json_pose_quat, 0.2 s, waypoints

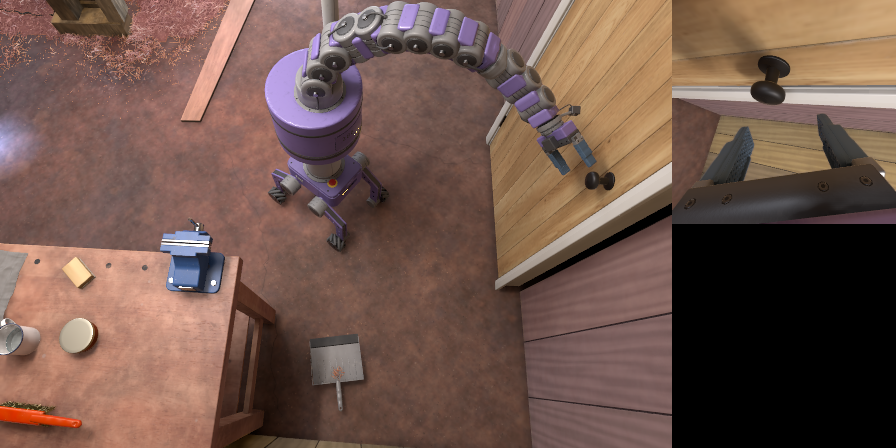R 833 213 1065, 91 -21 -34, 36 4 93, 80. Base. Camera 709 -631 2152, -25 23 -94, 76 65 -4
{"arm": {"position": [0.833, 0.213, 1.065], "rotation": [0.468, 0.611, 0.547, 0.330], "gripper": 0.080}, "base": [0.000, 0.000, 0.000]}

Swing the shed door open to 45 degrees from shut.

{"arm": {"position": [0.851, 0.239, 1.062], "rotation": [0.462, 0.614, 0.518, 0.375]}}
